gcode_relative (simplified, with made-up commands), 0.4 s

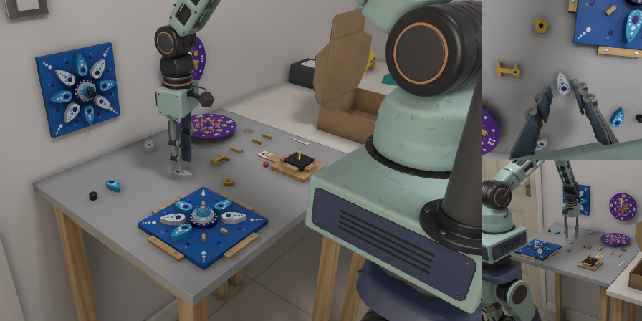R 580 -11 51, -1 0 -100, -41 91 0, 40. Camera -173 578 562, 60 -64 -48, -72 -70 2

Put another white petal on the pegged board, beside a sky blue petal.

G91 G1 X-1.3 Y1.7 Z-12.0
